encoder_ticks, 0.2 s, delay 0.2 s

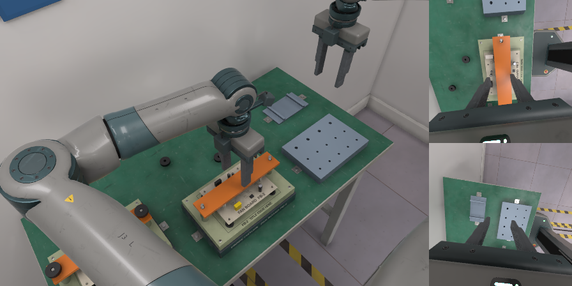R joints 107 57 -99 109 -80 92 -42, 561 -336 202, 0 0 -100, -100 -7 0, 60. L joints 98 23 -94 118 96 -86 12, 487 38 147, 0 0 -100, -99 -14 0, 56. Torso joints 659. Base. Camera 106 295 819, 56 -31 -77, -56 -83 -7
3265,2691,922,3286,1142,3093,1567,60,3165,2309,977,3386,3139,1074,2189,56,659,0,0,2048

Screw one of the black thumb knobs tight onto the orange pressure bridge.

3264,2691,922,3287,1141,3092,1567,60,3159,2257,949,3197,3139,1091,2506,56,660,0,0,2048
